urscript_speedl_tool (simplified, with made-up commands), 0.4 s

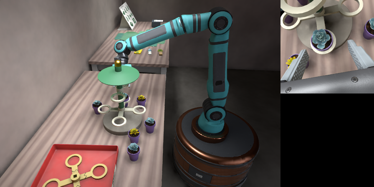R -117 593 972, -2 74 -67, -100 0 3, 78. Base. Camera 747, -1 56 83, 100 1 0

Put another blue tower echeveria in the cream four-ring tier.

speedl(in_tool([-0.016, 0.202, 0.054, 0.33, 0.00, -0.36]), a=5)
rq_move(75)
set_base([0.000, 0.000, 0.000])
